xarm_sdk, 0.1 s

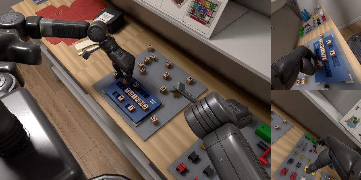R 434 -210 1032, 0 0 -100, 100 0 0, 96, tips 15 -12 123, 21 106 124, 4 106 125, -13 107 122, -28 104 102. L 424 234 865, 1 0 -100, -28 96 0, 6, tips 15 -32 124, 15 -60 126, 7 -45 63, -10 -42 56, -22 -41 51. Base. Camera 115 -338 1612, 32 52 -79, 77 -63 -11
right.set_servo_cartesian([433.8, -209.9, 1031.8, -179.8, 0.1, 90.0])
right.set_gripper_position(850)
right.move_thumb(15.0, -12.0, 123.1)
right.move_index(21.1, 105.6, 124.2)
right.move_middle(4.0, 106.3, 125.3)
right.move_ring(-12.5, 106.7, 121.6)
right.move_little(-28.1, 104.4, 102.2)
left.set_servo_cartesian([424.4, 234.0, 865.2, -179.9, 0.4, -163.8])
left.set_gripper_position(53)
left.move_thumb(15.2, -31.7, 124.2)
left.move_index(15.5, -60.3, 125.6)
left.move_middle(6.9, -45.0, 62.6)
left.move_ring(-10.0, -42.1, 56.2)
left.move_little(-21.6, -41.3, 51.3)
base.move(0.0, 0.0, 0.0)

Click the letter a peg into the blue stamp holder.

right.set_servo_cartesian([434.0, -210.2, 1031.8, -179.8, 0.0, 90.0])
left.set_servo_cartesian([410.8, 247.0, 863.2, -180.1, -0.1, -176.8])
left.set_gripper_position(0)
left.move_thumb(16.0, -39.1, 122.5)
left.move_index(16.7, -52.3, 123.3)
left.move_ring(-10.5, -41.7, 56.8)
left.move_little(-21.3, -41.3, 51.3)
